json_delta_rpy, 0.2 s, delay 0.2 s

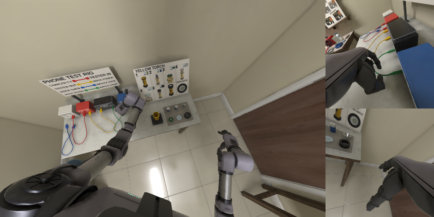R 383 -325 132, 0 0 -100, 100 0 0, 96, tips 15 -12 123, 26 105 124, 5 106 125, -16 106 122, -40 102 103. L 416 408 57, 11 11 -99, 74 -68 1, 6, tips 15 -31 108, 22 -62 110, 5 -44 74, -11 -40 66, -27 -38 59. Base. Head 17 69. Camera 213 16 876, 35 11 -93, 30 -96 0

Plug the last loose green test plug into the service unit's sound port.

{"left": {"position": {"x": 7.3, "y": 4.3, "z": -10.2}, "rotation": {"roll": 0.0, "pitch": -0.7, "yaw": 0.0}, "grip": 0.06}}
